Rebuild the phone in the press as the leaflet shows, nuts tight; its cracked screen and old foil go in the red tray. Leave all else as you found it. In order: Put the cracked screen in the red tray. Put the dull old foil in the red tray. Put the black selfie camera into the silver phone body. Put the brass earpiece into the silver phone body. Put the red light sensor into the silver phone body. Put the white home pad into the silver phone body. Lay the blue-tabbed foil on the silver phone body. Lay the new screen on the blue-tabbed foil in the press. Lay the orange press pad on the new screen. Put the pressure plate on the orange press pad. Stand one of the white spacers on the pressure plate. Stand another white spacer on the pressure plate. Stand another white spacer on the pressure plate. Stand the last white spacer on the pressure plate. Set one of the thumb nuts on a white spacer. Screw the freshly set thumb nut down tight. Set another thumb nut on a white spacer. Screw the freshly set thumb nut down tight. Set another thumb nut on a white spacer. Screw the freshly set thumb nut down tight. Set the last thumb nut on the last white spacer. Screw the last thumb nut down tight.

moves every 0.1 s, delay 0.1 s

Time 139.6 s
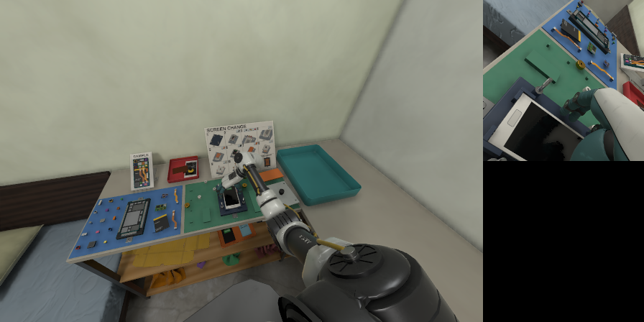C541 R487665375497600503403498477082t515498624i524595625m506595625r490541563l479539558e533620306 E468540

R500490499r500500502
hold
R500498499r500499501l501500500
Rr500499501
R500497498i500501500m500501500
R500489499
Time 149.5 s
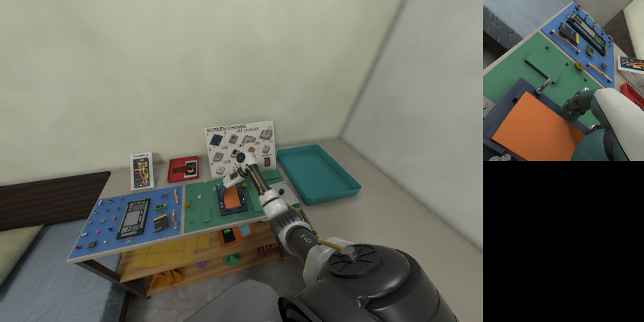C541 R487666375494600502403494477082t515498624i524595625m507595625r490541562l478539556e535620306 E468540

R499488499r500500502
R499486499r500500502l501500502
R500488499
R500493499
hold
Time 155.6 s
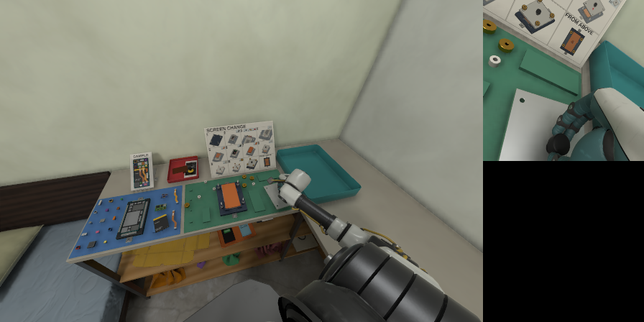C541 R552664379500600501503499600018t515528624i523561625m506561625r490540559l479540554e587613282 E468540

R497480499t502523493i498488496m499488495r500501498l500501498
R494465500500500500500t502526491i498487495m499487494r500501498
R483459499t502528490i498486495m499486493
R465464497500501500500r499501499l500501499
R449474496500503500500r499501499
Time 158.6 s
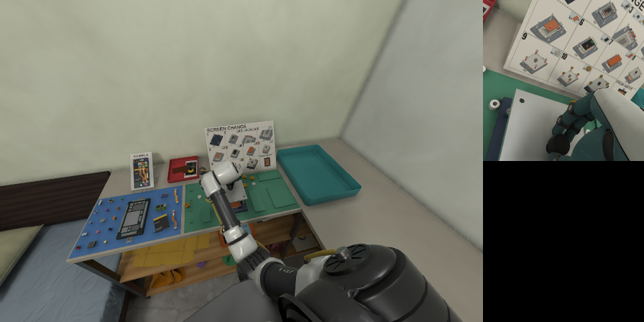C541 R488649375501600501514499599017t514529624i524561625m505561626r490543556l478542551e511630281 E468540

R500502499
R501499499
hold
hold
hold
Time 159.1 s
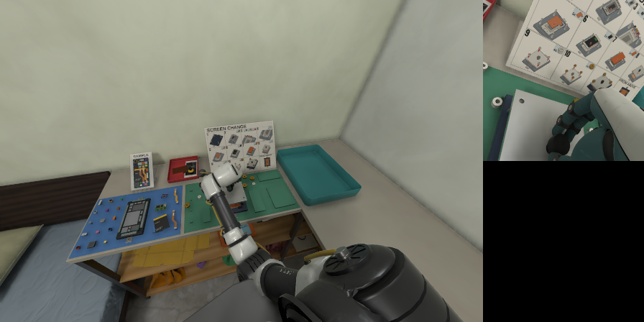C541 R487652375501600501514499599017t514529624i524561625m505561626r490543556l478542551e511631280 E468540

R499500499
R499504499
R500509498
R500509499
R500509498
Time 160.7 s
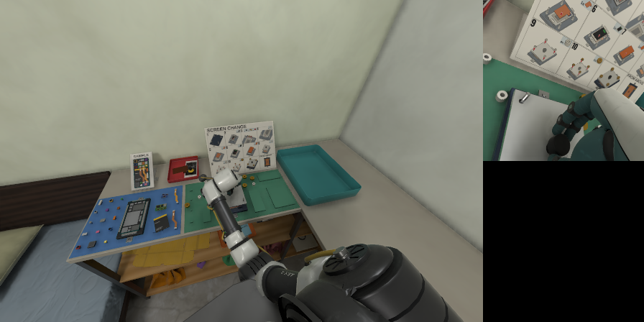C541 R487658375501600501514499599022t514526624i524563626m505563626r490543556l478542551e513632279 E468540

Rt501496500i500508500m501507500r500499504l500499503
Rt501499500i500505500r500498507l501498506
R500498499i500501500r500499504l501499503
R500492499r500500504l500500503
R500484499t500501500r500500502l500500502
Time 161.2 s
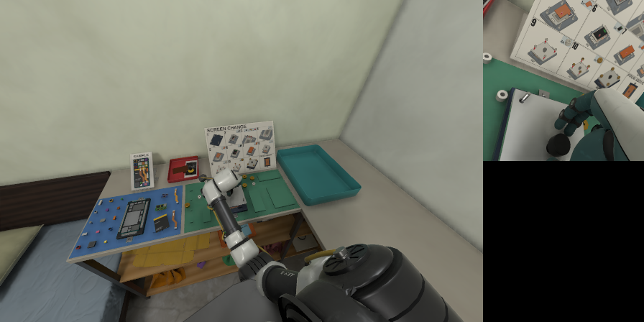C541 R487658375501600501514499599034t515522624i524571626m506571626r490541562l478540556e513632279 E468540

R500479498r500500502
R499479498r500500502
R499486498r500500502l501500501
R500492499
R500498499r500499501
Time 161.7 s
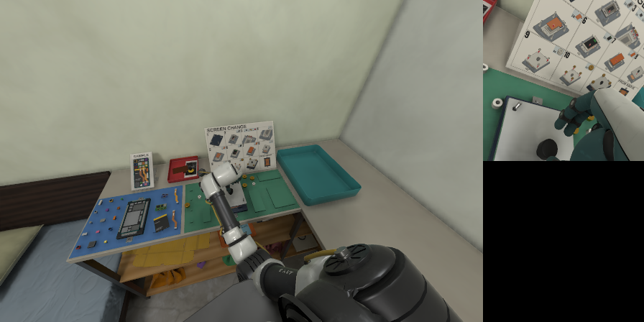C541 R487651375501600501514499599033t515523624i524571626m506571626r490541565l478540559e511631280 E468540

Rl500499501
B500500501
B502504511
B504510528
B506516542
B507517545
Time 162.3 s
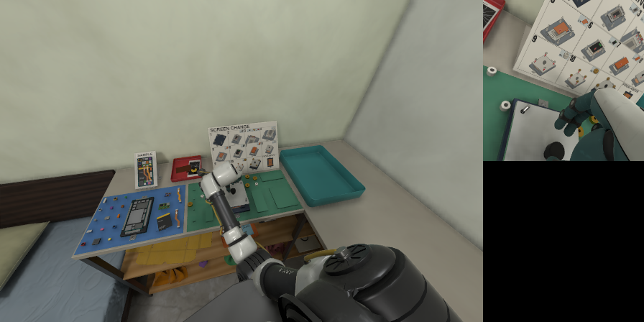C541 R486651375500600501514499599033t515523624i524571626m506571626r490540566l478539560e509630280 E468540

B506513534
B503506517
hold
hold
hold
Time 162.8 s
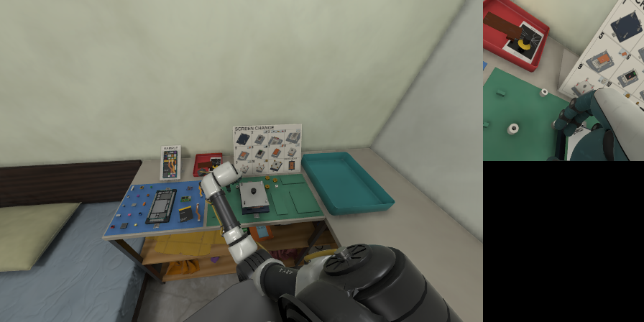C541 R488651375501600501514498599033t515523624i524571626m506571626r490540566l478539560e513631280 E468540

hold
hold
hold
hold
hold
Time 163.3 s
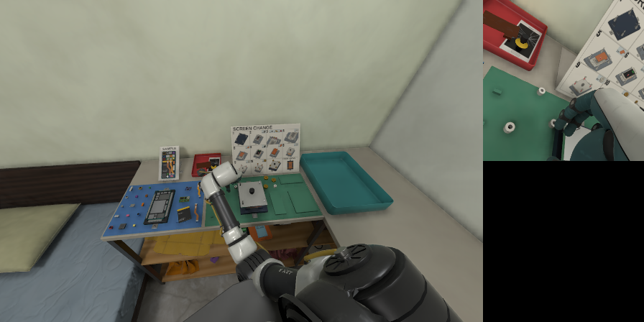C541 R487651375501600501514499599033t515523624i524571626m506571626r490540566l478539560e511630280 E468540

R500499499500499500500t500501500i500498500m500498500
R496502500500496500500t500505500i500494500m500494500
R492507502500492500500
R486513504500485500500t500505500i500495500
R481519507500478500500t500504499i500497499m500497499
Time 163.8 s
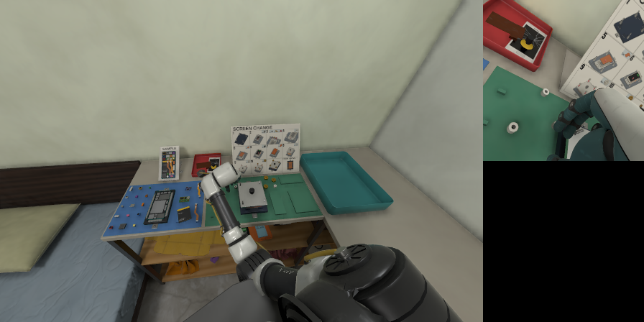C541 R486652376501600501509499600025t515526624i524566626m506566626r490540566l478539560e511631281 E468540

R479522508499475500500t501510497i499494498m500494497r500500498l501501498
R479522508499476501500t500501500i500500499m500499500r501500500l501500500
R483517506500481501500i500502501
R489510503500487501500r500500501l500500501
R494504501500493500500i500501501
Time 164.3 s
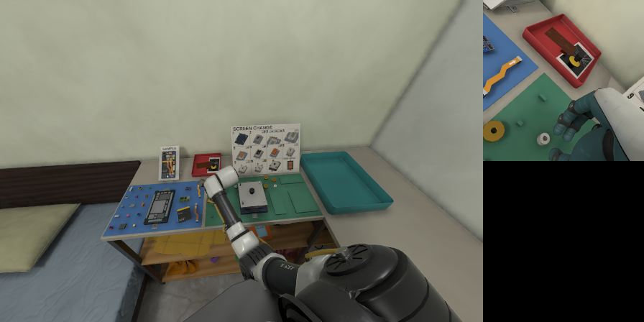C541 R476663380500600500470500596017t515532624i523563625m506563625r491540566l479539559e513630284 E468540

Rt500499500m500501500
hold
hold
R499505500
R497512501501500500500
R498515501
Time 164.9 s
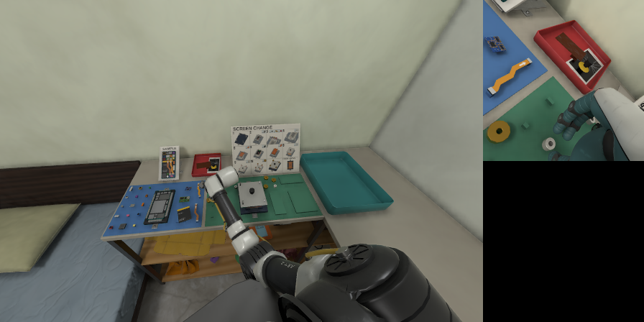C541 R475666381500600500465500593020t515530624i523564626m506564625r490540566l479539560e513629286 E468540

R498512500
R499506499
hold
hold
Rt500504500i500494500m500495500
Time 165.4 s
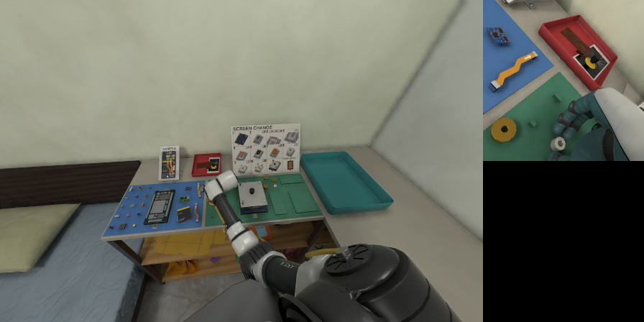C541 R474671381500600500464500593020t515530624i523564626m506564625r490540566l479539560e513629285 E468540

R500499499
Ri500494500m500495500
Rt500504501i500494500m500494500
Ri500494500
Rt500499500i500493499m500499499
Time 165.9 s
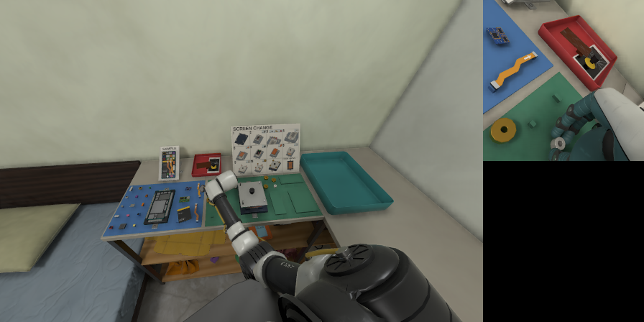C541 R474671382500600501465500593010t515533625i524558626m506558626r490540566l479539560e513629285 E468540

Rt500504499i500497499m500498499
Rt501509497i499496498m500496498r500500498l500500499
Rt501514496i498496498m500494498r500500497l501500497
Ri498495498
Rt501514496i499494498m500494498r500500497l501501497
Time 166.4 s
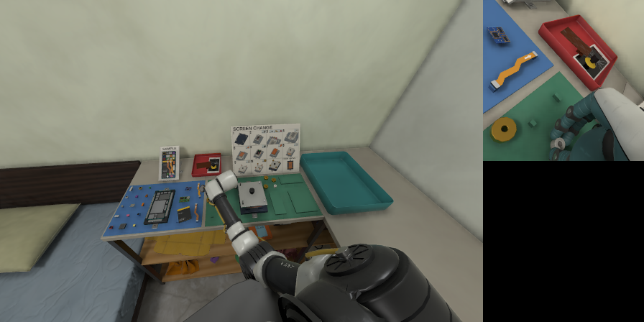C541 R474671381500600500465500593007t515534625i524556626m506557625r490540564l479539558e513629286 E468540

Rr500500497l501500497
hold
Rm499494497r500500497l500500498
hold
R500498498i498494498r500501497l500500498
R503496496
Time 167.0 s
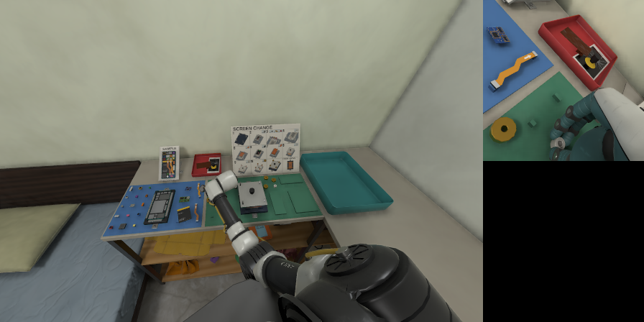C541 R474671382500600500465500593006t515535625i525555626m506557626r490540560l479540554e513629286 E468540

R509492492t502512496r500501498l500501498
R519484485
R528478478
R535473473i498493497r499501499l500501499
R539470470
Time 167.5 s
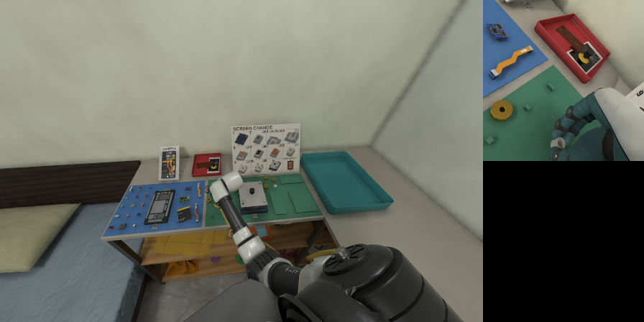C541 R481666376500600501465499594006t516535624i524556626m506557626r490541557l478541552e519633280 E468540

R541469469
R538471470r500502499
R530477476
R520484484499499500500
R509492492
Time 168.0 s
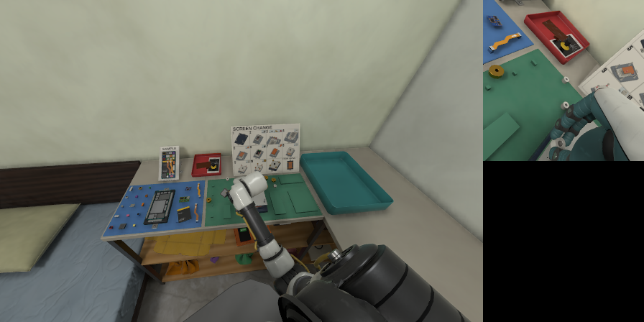C541 R500652362500600501464499593007t515535624i524556626m506557625r490543556l478541551e538637272 E468540

R502496497
hold
hold
hold
R500499500
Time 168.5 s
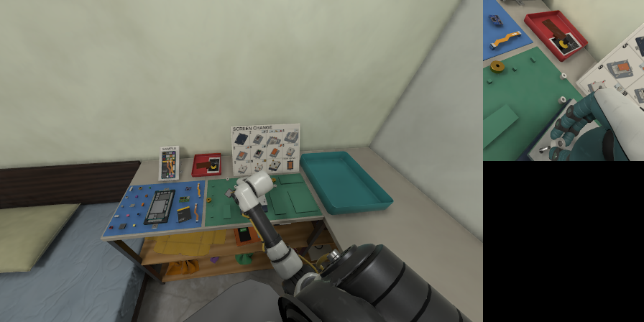C541 R502651360500600500464500593007t515535624i524556626m506557625r490543556l478541551e542636272 E468540

R500499501
hold
R499499500
hold
hold
R499500499501500500500
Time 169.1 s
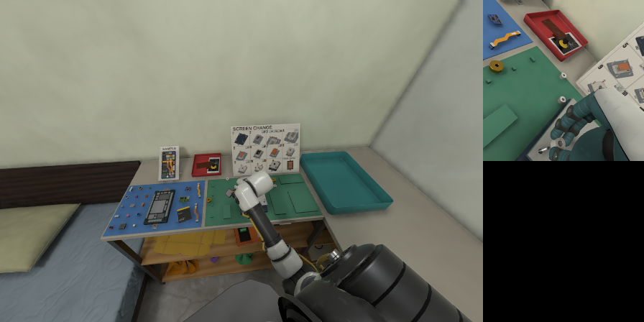C541 R502651360500600500464500593007t515535624i524556626m506557625r490543556l478541551e543636273 E468540

R499503498
R499504498501500499500
R498504498501500499500
R498505498
R499507499501500500500
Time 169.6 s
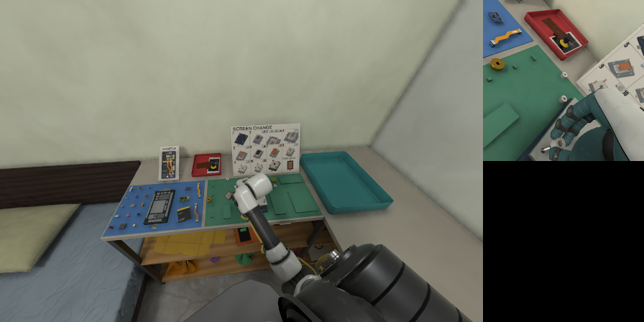C541 R502653360500600502464499593007t515535624i524556626m506557625r490543556l478541551e542637271 E468540

R500507499
R500508500
R499510499
R499512499t501513496
R499510499
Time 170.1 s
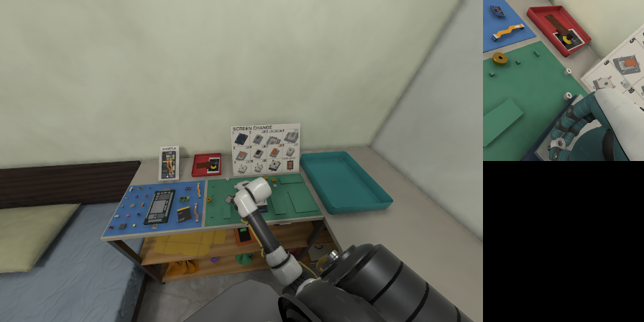C541 R502658360500600502464498593007t515535624i524556626m506557625r490543556l478541551e542637268 E468540

R499507499
R499503499
hold
hold
Rt500506498i499497499m500497499
Rt501500500i500499500m500499500
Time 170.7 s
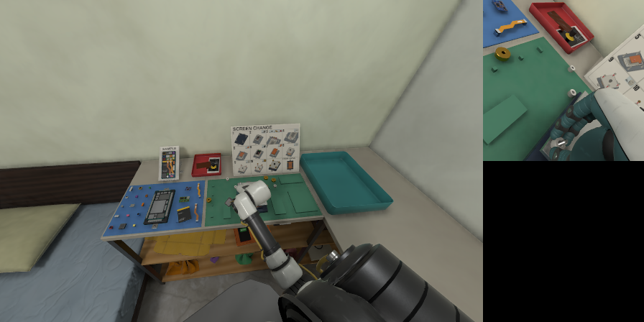C541 R502661360500600502464498593006t515535624i524556626m506557625r490543556l478541551e542637267 E468540

Rt500498500i500502500m500502500
Rt500496500i500504500m500504500
Rt500493499i500510499m500509499r500499502l500499501
Ri500510499m500509499r500496504l501497503
Rt500497500i500506500m500505500r500499505l501498505
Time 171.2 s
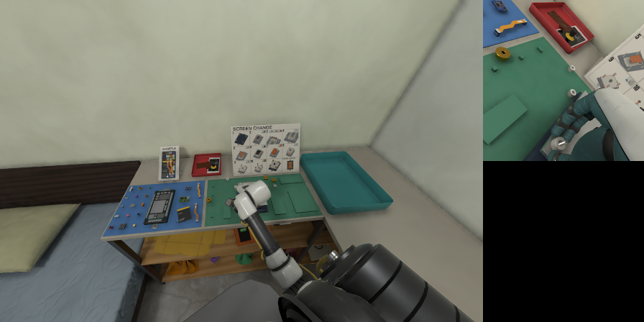C541 R502661360501600502464498593019t515529624i524562625m506563625r490543557l478541551e542637267 E468540

Rr500499503
R499496500m500499500r500501505
R499492500t500501500i500499500l500501503
R500487500l500500504
R500484499r500500502l500500503
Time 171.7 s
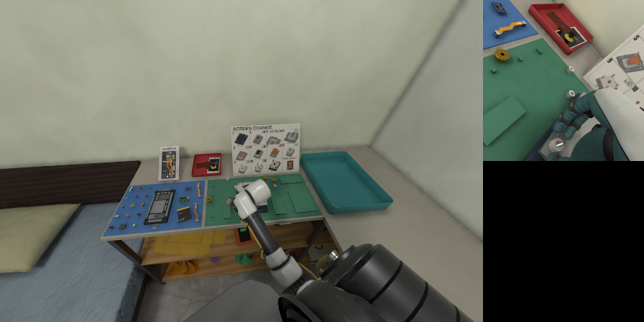C541 R502660360500600502464498593023t515528624i524566625m506566625r490541564l479539557e542637267 E468540

R500486499
Rr500499501
Rr500499501
hold
hold
R498493503500501500500t500503500i500498500m500499500
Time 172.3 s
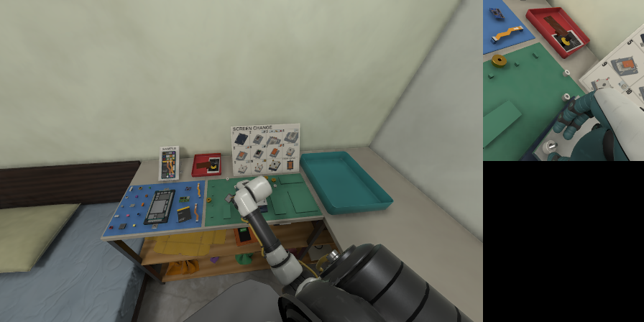C541 R502656360500600502464498593023t515528624i524566625m506566625r490540566l478539559e542637269 E468540

R496487509500502500500t501507498i499496499m500497499r500500498l501500499
R491483522500504500500t500502500i500499500m500499500r499500500l501500500
R487483536499506500500t500499500r500500501
R484484545499508500500r500500501l500500501
R483488548499508500500
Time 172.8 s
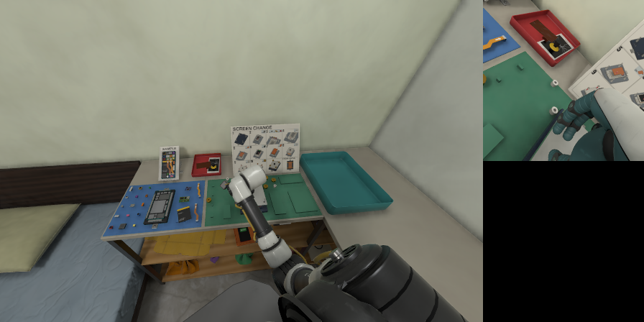C541 R499649371500600501470499595019t515531624i524564625m506564625r490540566l479539559e536635279 E468540

R483500545499508501500
R485514540500507501500
R491530524
R496539509501502500500
R500536500
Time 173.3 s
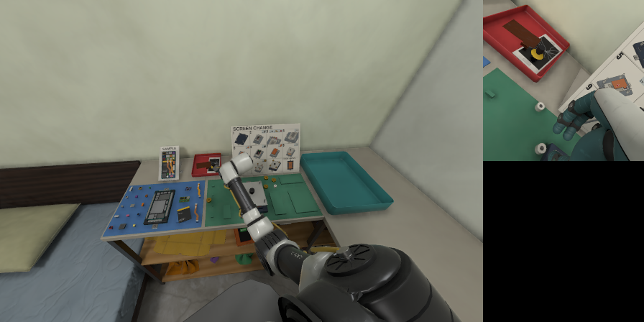C541 R492656390500600500480500598020t515530624i524564625m506564625r490540566l479539560e524627294 E468540

R500524498
R500511498
hold
hold
hold
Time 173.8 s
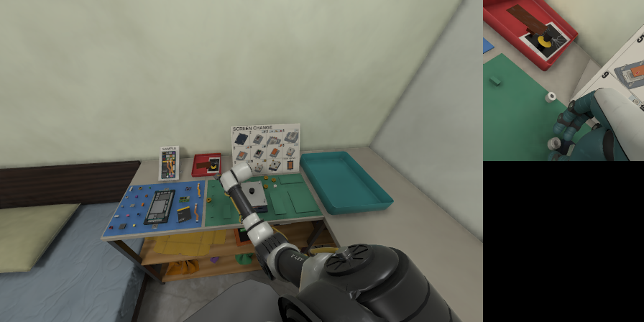C541 R492665390500600500481500598020t515530624i524564625m506564625r490540566l479539560e524629292 E468540

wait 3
R499498498
hold
R500498498
hold
hold
R499502503
R498507506
R498510505
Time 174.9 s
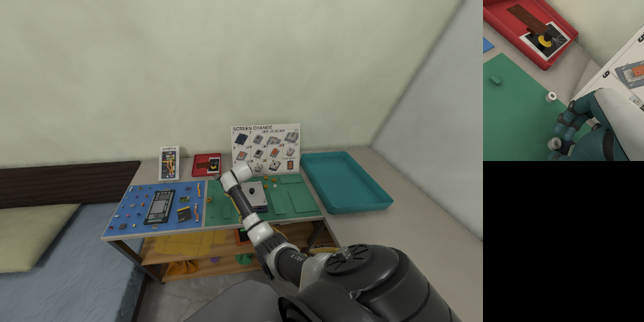C541 R492666391500600500481500598020t515530624i524564625m506564625r490540566l479539560e524629292 E468540

R499511503
R499506504
R499501506
R499498507
R499498506
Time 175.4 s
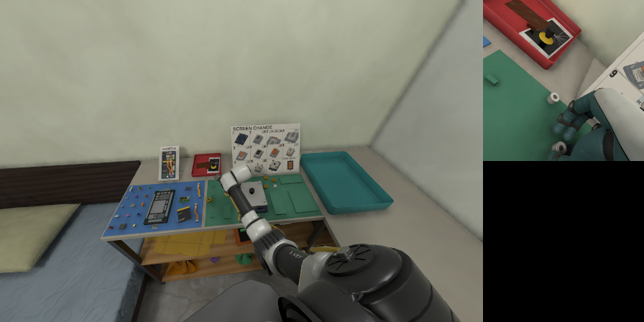C541 R492671394499600500481500598020t515530624i524564625m506564625r490540566l479539560e523627294 E468540

R499498507
R499498506
R499498503
R500497500
R500493498
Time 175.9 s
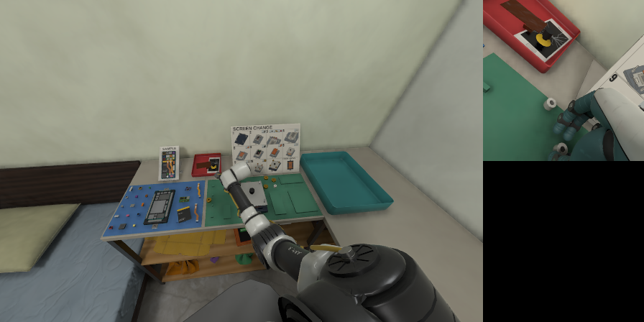C541 R491671397500600500481500598020t515530624i524564625m506564625r490540566l479539560e522625297 E468540

R500489497
R500482497500501500500
R501478498500505500500
R502481497500516500500
R503489495500526500500
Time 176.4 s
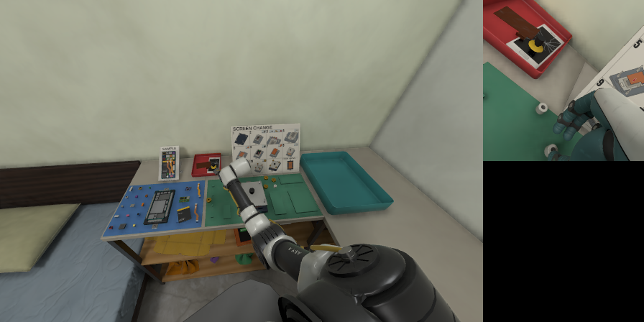C541 R492664396499600500486500599020t515530624i524564625m506564625r490540566l479539560e522625297 E468540

R502500495500524500500
R501506497500515499500
R500506498500507499500
hold
hold
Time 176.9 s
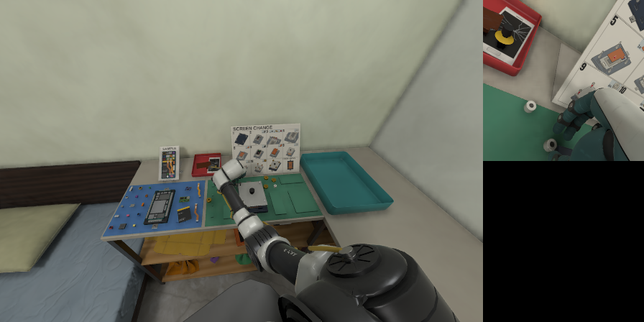C541 R493665395500600500516500599020t515530624i524564625m506564625r490540566l479539560e517625295 E468540

hold
R501505500
R502512502
R502515502
R501512501
R500507499
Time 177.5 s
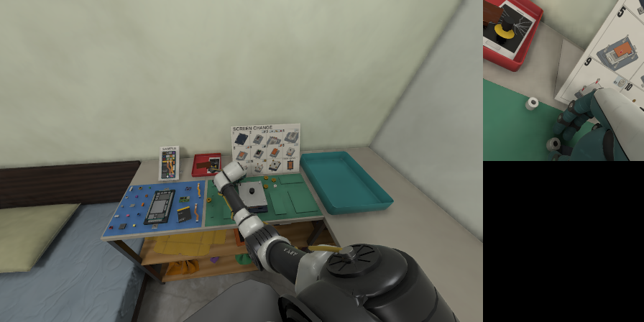C541 R493669396500600500516500599020t515530624i524564625m506564625r490540566l479539560e517625296 E468540

hold
hold
Rt500504500i500495500m500496500
hold
Ri500494500m500496500
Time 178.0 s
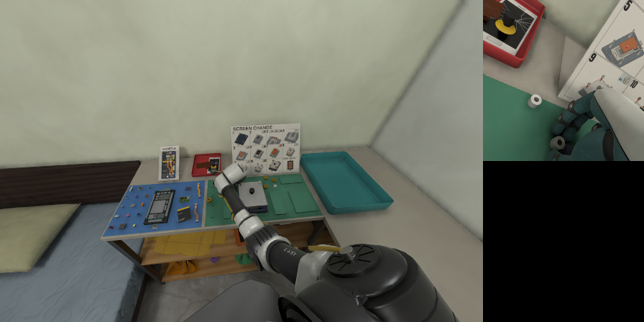C541 R493671396500600500516500599017t515531624i524563626m506563625r490540566l479539560e517625296 E468540

Rt500503500i500494499m500496500
Rt500503500i500494499m500496500
Rt500499500m500496500
Ri499500500m500496500
Rt500503499i499499499m500499499
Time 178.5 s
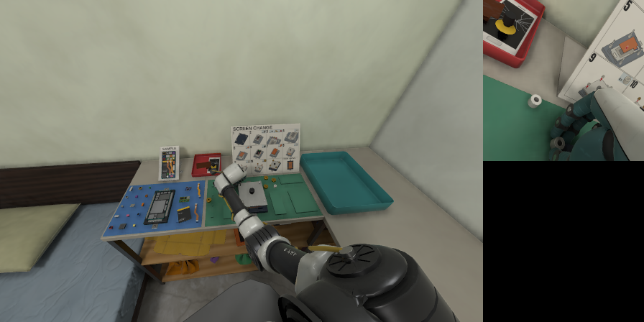C541 R493671396500600500516500599010t515533624i525557625m506558625r490540566l479539560e517625296 E468540

Rt501509498i499497499m500498499r500500498l500500498
Rt501513497i499494499m500497498r500500497
Ri499494499m500496498l501500497
Ri499493498m500495498r500500497l501501497
Rm500494497r500500497
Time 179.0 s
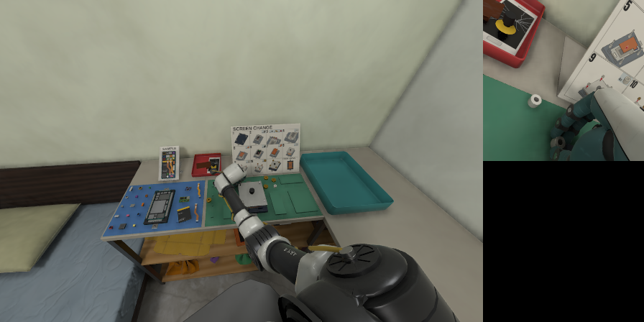C541 R493671396500600500516500599007t515535624i524557626m506558625r490540563l479539557e517625296 E468540

Rl501501498
Rr500500497l500500498
R500498499
R500493499r500501497l500500498
R500484499
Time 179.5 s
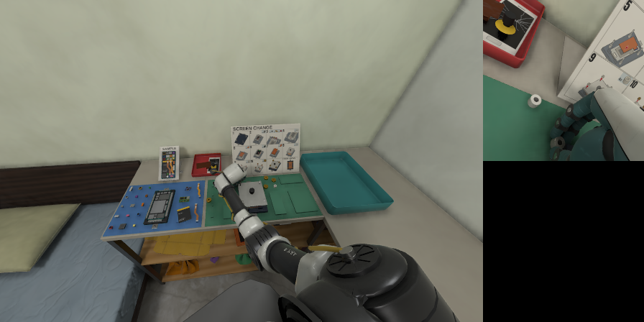C541 R493671396500600500516500599007t515535624i525557626m506557625r490540559l479540554e517625296 E468540

R500469499r500501498l500501498
R501456497500498500500
R507454489500491500500t501507498i498496498m500497499r500501498
R514461481500483500500l500501499
R516477479500482500500t501509497i498495498r499501499
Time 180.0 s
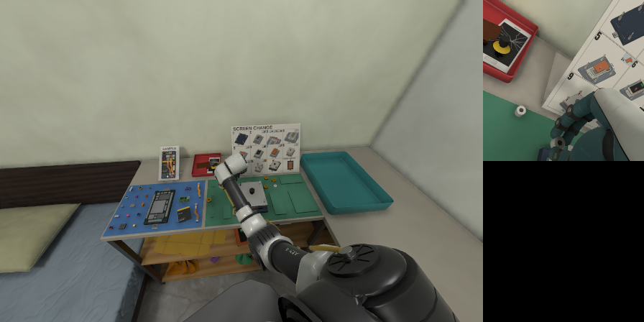C541 R496654393500600500508500600007t515535624i524557625m506557625r490541557l478541552e519625296 E468540

R513490483500485500500t501510497i499494498m499496498r499502499
R507498489500491500500i499493498m499495498
Rt501507498i499495498m500497498r500501500
Rm500497499
hold
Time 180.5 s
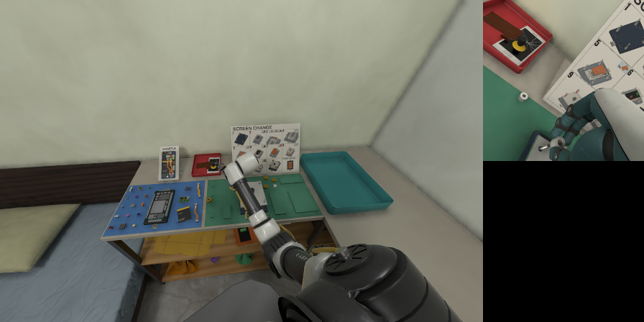C541 R500651388500600501489499599007t515535624i524557625m506557625r490543556l478542551e529629293 E468540

hold
hold
R500500500500500501500
R500503500499500501500
R500504500
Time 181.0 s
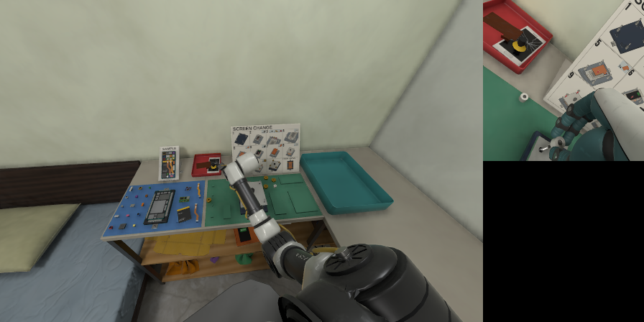C541 R500651388499600500490499599007t515535624i524557625m506557625r490543556l478542551e529629293 E468540

R499504499
R499505499
R499506498
R500506499
R500507499
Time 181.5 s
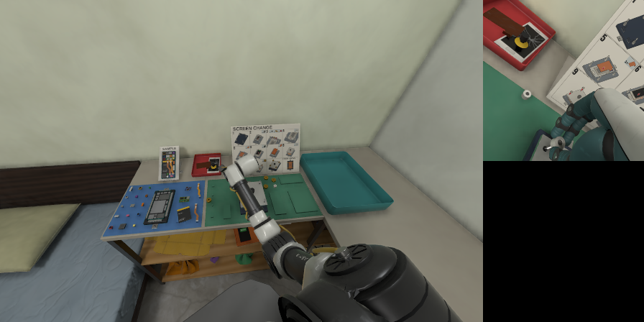C541 R500655388499600500490500599007t515535624i524557625m506557625r490543556l478542551e529629292 E468540

R500510499
R499512498
R499510498t500507498i499495499
R500507499
R500502499
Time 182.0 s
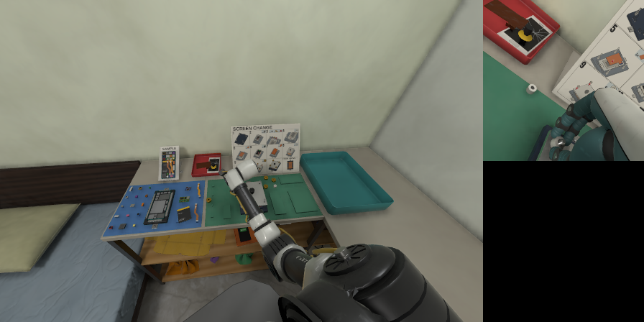C541 R499660388499600499490500599007t515535624i524557626m506557625r490543556l478542551e530630291 E468540

hold
hold
Rt500505499i499496499m500498499
Rt500502500i500499500m500499500
Rt500499500i500501500m500501500
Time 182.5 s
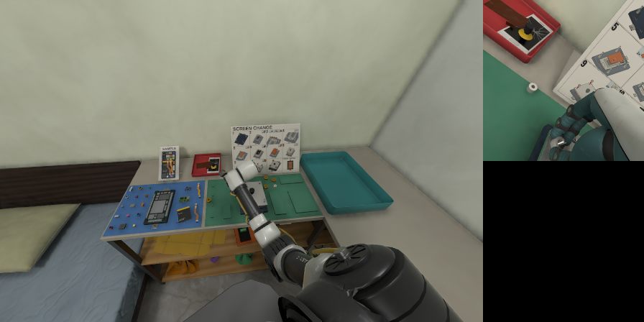C541 R500661388499600500490500599008t515534624i524557626m506557625r490543556l478542551e530630291 E468540

Rt500497500i500504500m500503500
Rt500495500i500505500m500505500
Rt500493500i500509500m500508500r500498503l501498502
Rt500496500i500506500r500497504l500499503
Rm500503500r500499505l501498506
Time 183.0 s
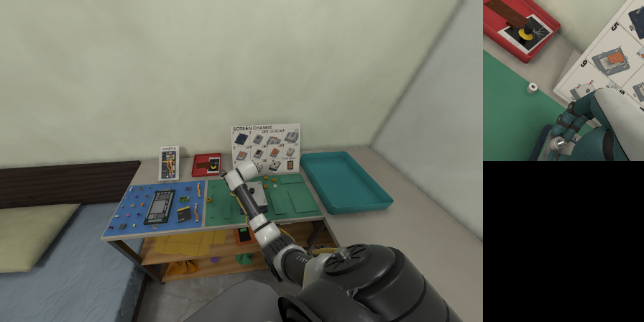C541 R500661388499600500490500599021t515528625i524564626m506564625r490542557l478541552e530630291 E468540

Ri500500499r500499503l500499504
Rr500500502
Rr500500502l500500502
R500494499r500500502
R500489499r500500502
R500484499r500500502l501500502
